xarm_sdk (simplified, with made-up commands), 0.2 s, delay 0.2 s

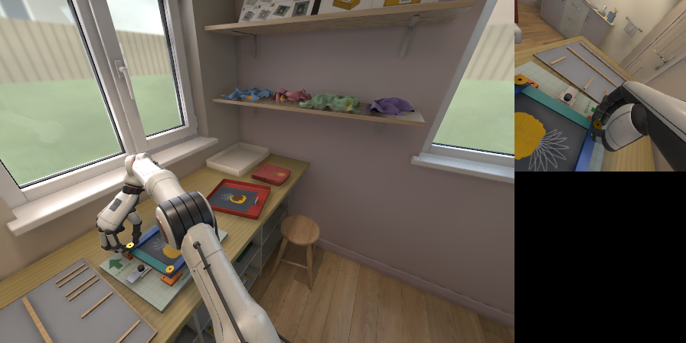R 697 96 865, 0 0 -100, -30 95 0, 17, tips 21 47 176, 34 85 178, 8 84 177, -14 57 89, -30 57 80. Base. Camera 9 95 1452, 64 -59 -49, -68 -73 0
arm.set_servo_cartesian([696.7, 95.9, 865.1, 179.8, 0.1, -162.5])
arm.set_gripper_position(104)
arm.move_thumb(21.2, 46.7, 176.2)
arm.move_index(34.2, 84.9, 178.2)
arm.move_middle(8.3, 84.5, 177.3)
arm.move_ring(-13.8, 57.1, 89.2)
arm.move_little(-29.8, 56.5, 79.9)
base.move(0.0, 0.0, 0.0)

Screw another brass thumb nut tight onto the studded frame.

arm.set_servo_cartesian([696.3, 96.1, 865.0, 179.8, 0.0, -171.0])
arm.set_gripper_position(10)
arm.move_thumb(23.2, 57.8, 173.1)
arm.move_index(32.2, 77.9, 176.1)
arm.move_middle(8.5, 79.7, 175.3)
arm.move_ring(-13.7, 58.0, 82.4)
arm.move_little(-29.9, 57.9, 74.5)
base.move(-0.1, 0.1, 0.0)
